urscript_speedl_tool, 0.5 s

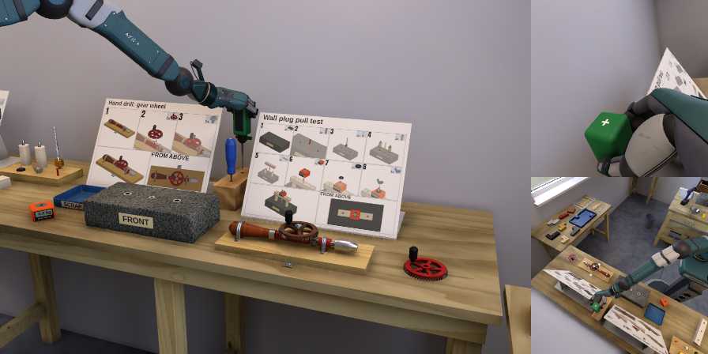R -68 296 1500, 22 56 80, 96 2 -27, 36, tips 15 20 124, 20 72 125, 4 71 125. Base. Camera 557, 0 32 95, 100 0 0

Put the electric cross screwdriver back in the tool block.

speedl(in_tool([-0.023, 0.000, 0.020, 0.00, 0.00, 0.00]), a=5)
rq_move(199)
set_thumb([0.000, 0.000, 0.000])
set_index([0.000, 0.000, 0.000])
set_middle([0.000, 0.000, 0.000])
set_base([0.000, 0.000, 0.000])
